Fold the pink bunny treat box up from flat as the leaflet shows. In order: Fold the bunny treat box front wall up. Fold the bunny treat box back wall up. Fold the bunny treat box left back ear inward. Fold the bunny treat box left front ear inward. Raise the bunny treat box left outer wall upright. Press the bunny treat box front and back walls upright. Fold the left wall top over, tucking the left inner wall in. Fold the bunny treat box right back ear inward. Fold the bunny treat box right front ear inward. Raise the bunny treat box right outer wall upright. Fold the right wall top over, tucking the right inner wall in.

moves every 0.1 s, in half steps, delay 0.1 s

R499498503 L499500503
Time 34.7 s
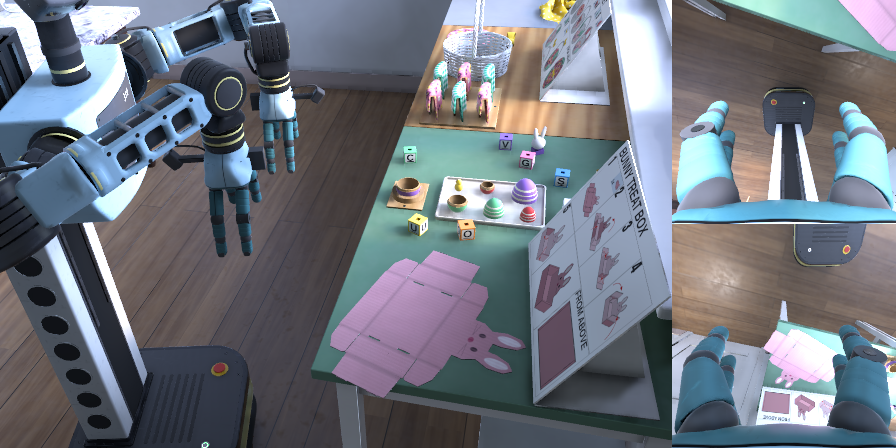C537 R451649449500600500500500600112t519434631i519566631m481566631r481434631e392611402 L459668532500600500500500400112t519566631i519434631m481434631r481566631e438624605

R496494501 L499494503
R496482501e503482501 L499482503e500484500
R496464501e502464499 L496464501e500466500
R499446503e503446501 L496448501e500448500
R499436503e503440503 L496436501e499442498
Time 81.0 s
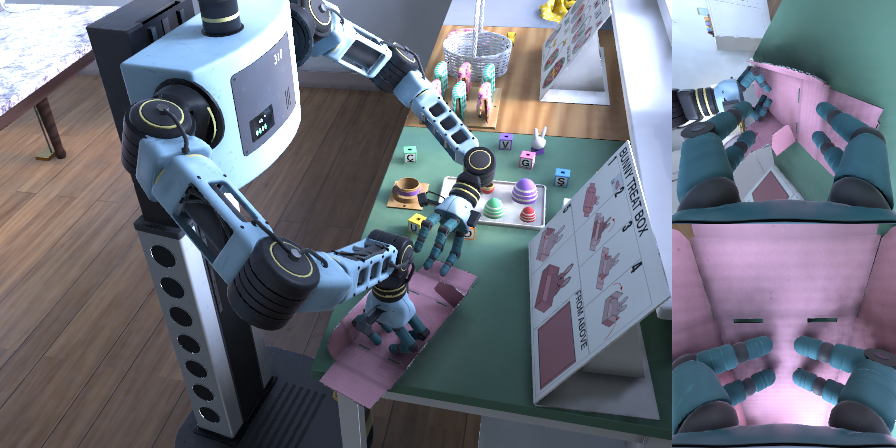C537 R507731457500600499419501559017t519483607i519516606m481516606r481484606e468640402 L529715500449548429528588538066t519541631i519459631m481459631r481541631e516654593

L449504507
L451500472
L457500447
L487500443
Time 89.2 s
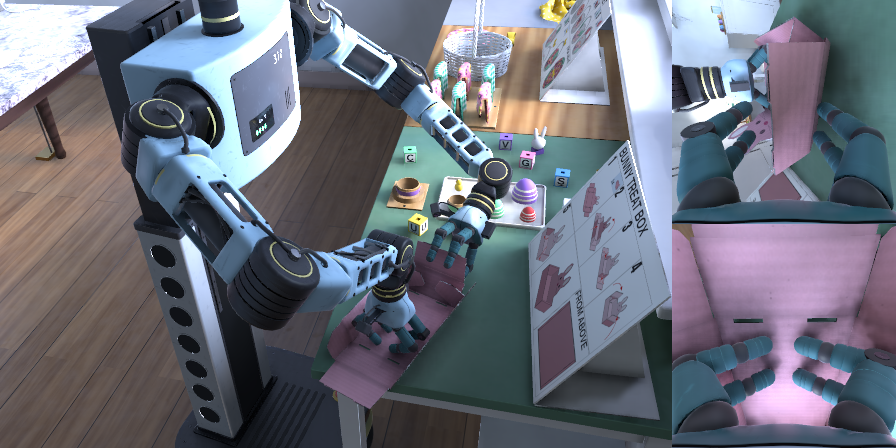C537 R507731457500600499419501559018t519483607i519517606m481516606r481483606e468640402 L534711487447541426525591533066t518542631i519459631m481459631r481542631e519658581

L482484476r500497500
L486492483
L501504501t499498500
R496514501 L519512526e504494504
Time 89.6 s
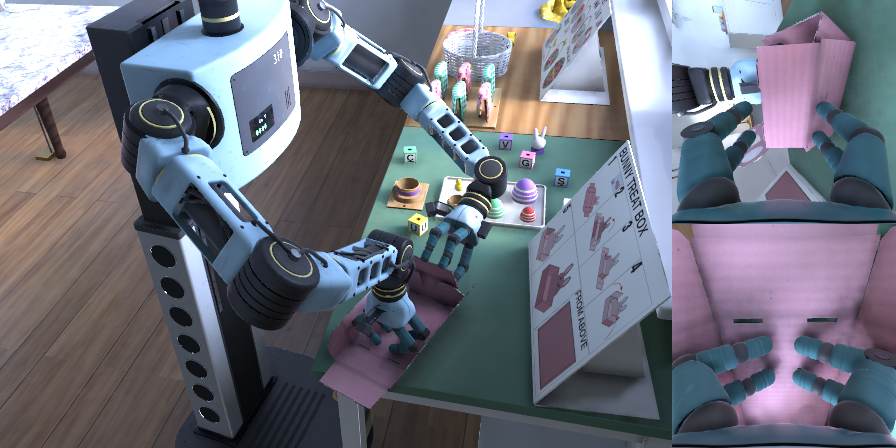C537 R507731457500600499419501559018t519483607i519517606m481516606r481483606e468640402 L532708483447541426525591533066t519541631i519459631m481459631r481541631e520658581

R494486500 L542508559
R493454498 L562502582t500501500
R492424491r500498502 L567516594504500499500r500501500
R486410483i500502501 L559534588507500496500
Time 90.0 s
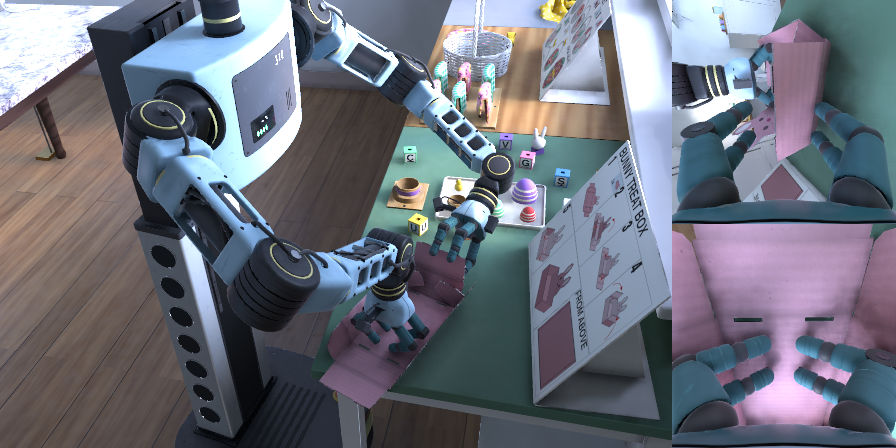C537 R507729457500600500419500559021t519481608i519518608m481518608r481482608e468639401 L538710491447541426524591533064t518540631i519459631m481459631r481540631e520656584

R478416471t500499500i500501501m500501500 L538534560
R474430464 L519522529
R477452467 L505508509
R484472477
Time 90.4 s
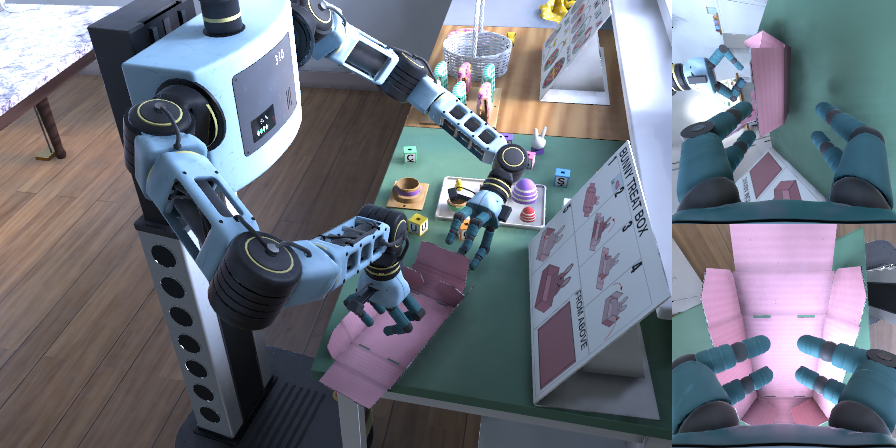C537 R504714454500600500419500559023t519481609i519519609m481519609r481481609e463632395 L546715503447543427526590535065t519541631i519459631m481459631r481540631e521656584

hold
hold
R497498500
hold
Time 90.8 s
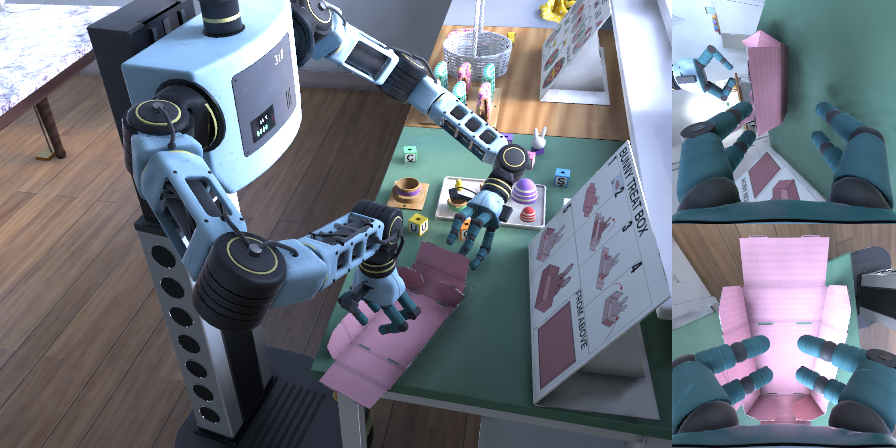C537 R502711451500600500419500559023t519480609i519519609m481519609r481481609e460629392 L546715503447544427526590536065t519541631i519459631m481459631r481540631e521656584

L497500500
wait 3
R497500500 L497500500
hold
hold
Rt500497503i500503503m500503503r500496503
R497500500t500481514i500520514m500520514r500480514
Rt500460517i500549516m500549516r500451516
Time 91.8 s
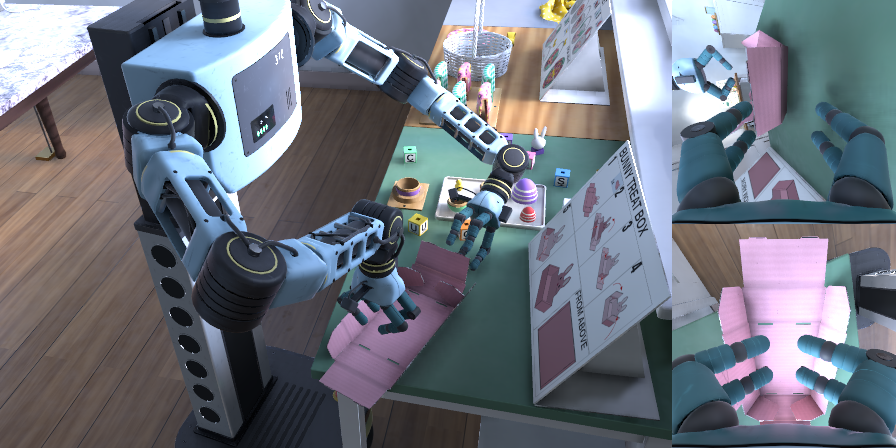C537 R502710451499600500419499559024t519480609i519520609m481520609r481480609e460629392 L546715503447544427526590536065t519541631i519459631m481459631r481540631e521656584

Rt500442507i500562506m500562506r500438506
Rt500443492i500558492m500558492r500442492
Rt500463487m500537487
Ri500519489m500519489r500481489
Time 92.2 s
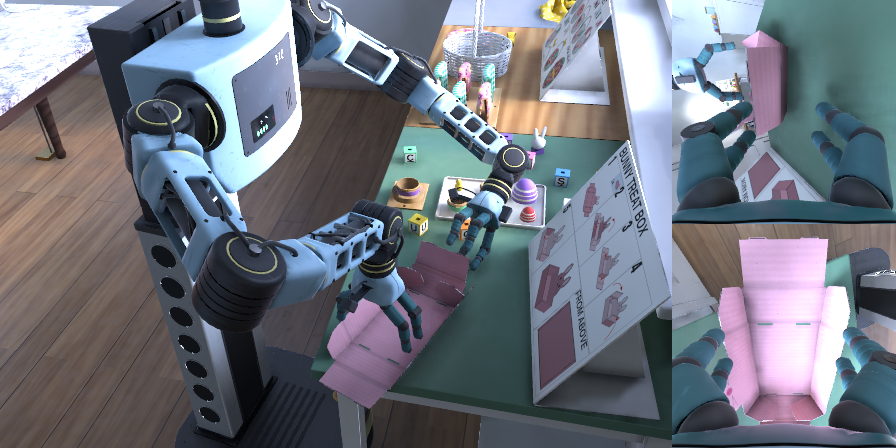C537 R502711451499600500419499559112t519423623i519576623m481576623r481424623e460629392 L546715503447544427526590536065t519541631i519459631m481459631r481540631e521656584

Rt500495496
hold
R497518500m500501499
R496554498
